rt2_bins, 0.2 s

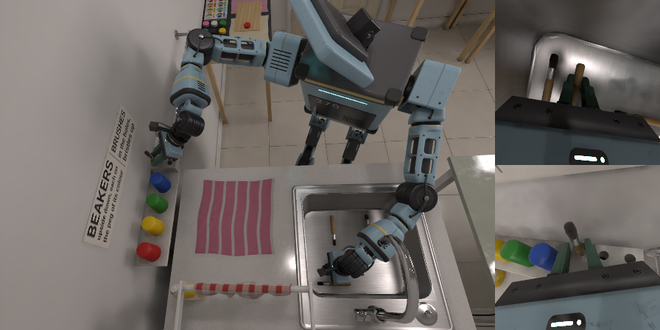R 623 -511 1143, 59 -57 -57, -69 -72 0, 27. L 647 186 763, 14 -26 -95, -87 -49 1, 15. Base. Camera 837 79 1975, -35 -29 -89, -46 88 -11

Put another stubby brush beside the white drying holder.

0 118 138 134 128 128 128 192 115 126 142 124 129 134 226 128 128 128
